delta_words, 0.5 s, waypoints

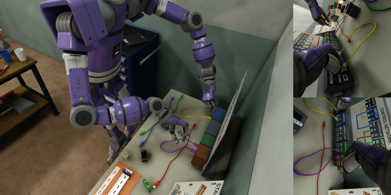R 175 739 470, 16 82 -55, 96 0 28, 7, tips 15 31 124, 16 62 125, 7 44 74, -10 40 66. L 401 792 722, 47 82 -32, 53 3 85, 0, tips 16 -36 124, 16 -58 125, 7 -45 63, -10 -43 55. Base. Camera 1526, 2 70 71, 100 -2 0

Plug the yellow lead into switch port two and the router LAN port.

R right 0 open 1t500500500i500501500m500500500r500500500 L right 0 open 5t500503500i499496500m500500500r500500500 B500500500
